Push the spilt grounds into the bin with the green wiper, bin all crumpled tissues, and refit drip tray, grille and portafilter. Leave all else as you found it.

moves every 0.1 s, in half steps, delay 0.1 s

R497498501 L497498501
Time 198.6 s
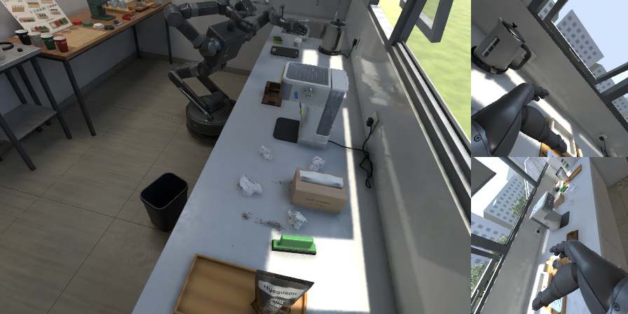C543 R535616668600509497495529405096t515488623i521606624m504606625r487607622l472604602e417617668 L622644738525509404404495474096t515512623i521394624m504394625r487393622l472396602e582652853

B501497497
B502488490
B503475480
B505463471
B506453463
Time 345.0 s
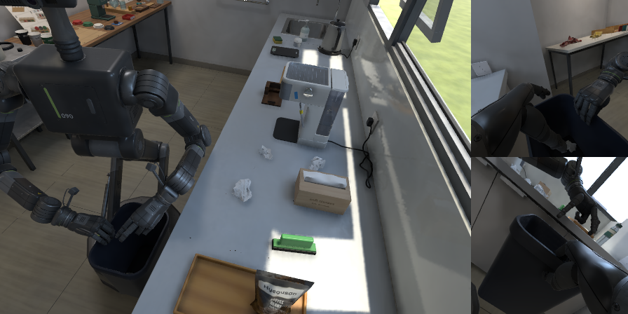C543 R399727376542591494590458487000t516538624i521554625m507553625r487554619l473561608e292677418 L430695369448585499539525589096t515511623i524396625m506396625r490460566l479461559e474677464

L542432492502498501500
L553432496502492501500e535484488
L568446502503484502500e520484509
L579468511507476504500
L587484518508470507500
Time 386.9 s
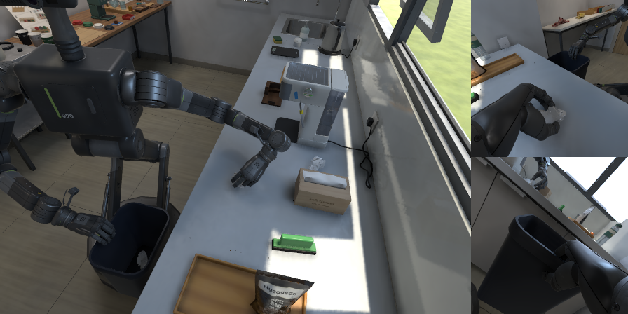C543 R399727376542591494590458487001t516538624i522554625m506553625r487554619l473561608e292677418 L516693423461590518552506585028t515476625i523436625m507430625r490460566l478461560e492653482

Lt500495500i500505500m499506500
Lt500495500i500505500
Lt500495500i500505500m500506500
L499502502501500498500t500495500i500505500m500506500
Lt500495500i500506500m500506500
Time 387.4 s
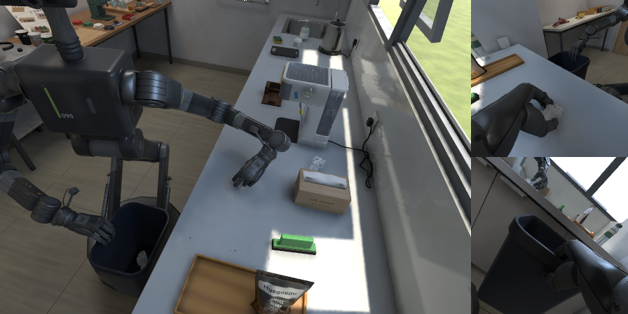C543 R399727376542591494590458487001t516538624i522554625m506553625r487554619l473561608e292677418 L516693423461590518552506585015t515469625i524443626m507434626r490460566l478461560e492653482

Lt500495500i500506500m499507499
Rr501496498 Lt500495500i500506500m499507499
Lt500495500i500507499m499507499
Lt500494499m500506499
Lt500494500m500506500
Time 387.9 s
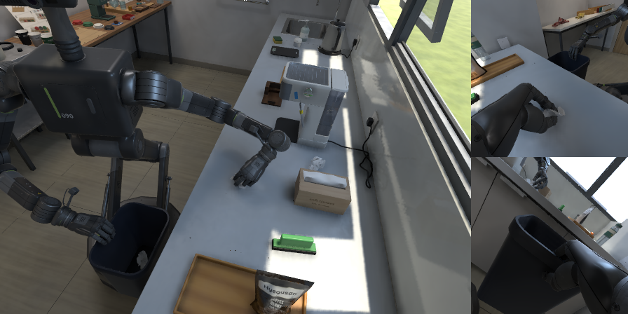C543 R399727376542591494590458487001t516538624i522554625m506553625r488554619l473561608e292677418 L516693423461591517552506585003t515464625i524451625m506440626r490460566l478461560e492653482

L500500500t500493499m500506499
L498496499t501492500m500506500
L497486501t501495499m499506500
L497472501m500506500
L498452499t502496498m500507499
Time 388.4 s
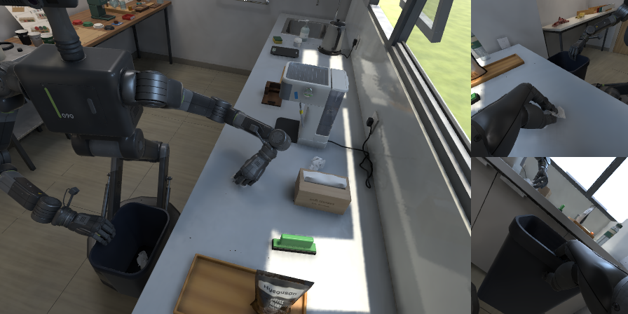C543 R400727377542591494590458487001t516538624i522554625m506553625r488554619l473561608e292677418 L516690423461590518552505585000t513463626i524452625m506446626r490460566l478461560e492652482

L497438498m500507499
L497430498t502487496i498505498m499505497r500500499
L498428499t503472489i496511495m498510493r500500497l500500498
L499442497t505460481i494516492m498516489l501500497
L499462497t507458478i493517491m498517489r500500497
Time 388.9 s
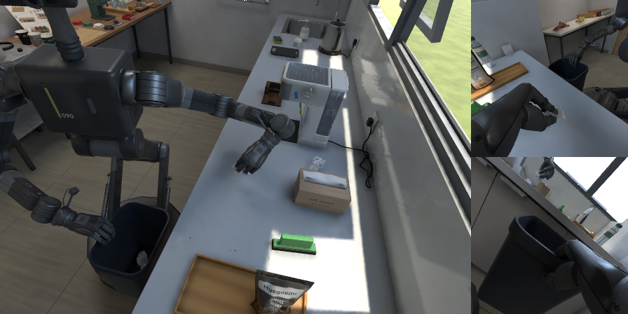C543 R399727376542591494590458487001t516538624i522554625m506553625r488554619l473561608e292677418 L516673423462591518552505585000t512462625i524454624m506449625r490460564l478461558e495647483

L499480497t508460479r500500497l501499497
hold
Lr500500497l500500498
Lr500500497l500500498
Ll500500498
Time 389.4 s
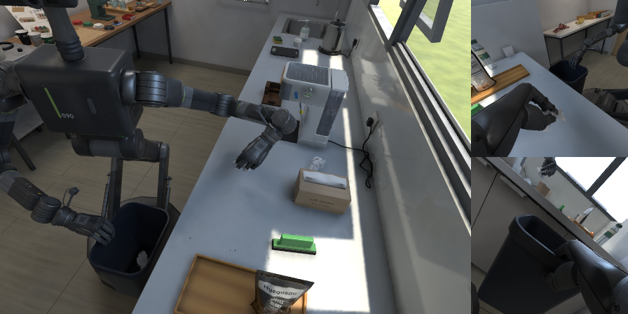C543 R399727376542591494590458487001t516538624i522554625m506553625r488554619l473561608e292677418 L516671423461590518552505585000t513460625i524454624m507449625r491460560l479460555e496647483

Lr500499497l500499498
Ll500499498
Ll500499498
Lr499499499
Lr499499499l500499499
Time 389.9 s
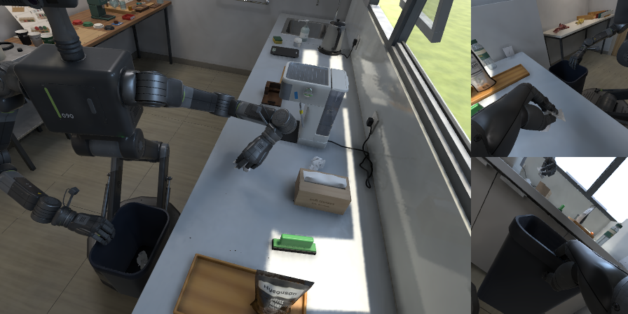C543 R399727376542591494590458487001t516538624i522554625m506553625r488554619l473561608e292677418 L516671423461590518552505585000t513460625i524454624m507449625r490459557l478459552e496647483

hold
L495498497r500499499
L484500491
L471502483499500502500
L448504470498498503500e484512507
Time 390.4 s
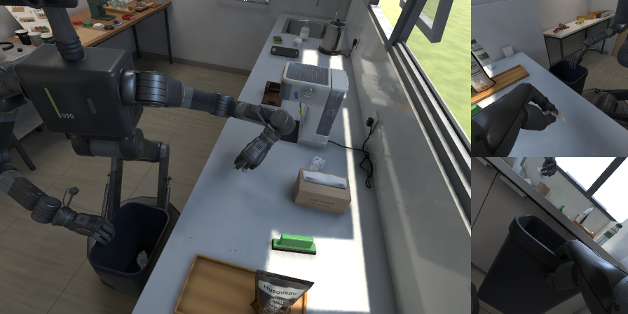C543 R399727376542591494590458487001t516538624i522554625m506553625r488554619l473561608e292677418 L513671421461590518552506585000t513460625i524454624m507449625r490457556l478458551e495648483

L430508457496496502500
L418510450496496502500
L413510447498496503500
L411510446498496503500
L411512446495496504500
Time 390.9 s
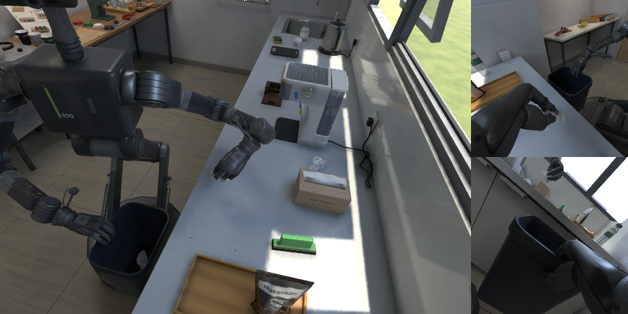C543 R399727376542591494590458487001t516538624i522554625m506553625r488554619l473561608e292677418 L492674408458590515549509587000t513460625i524454624m507449625r490457556l478458551e489654484

L411512446495496504500
L411512446495496504500
L411514446496496502500
L413516447496496502500
L414524448495496504500
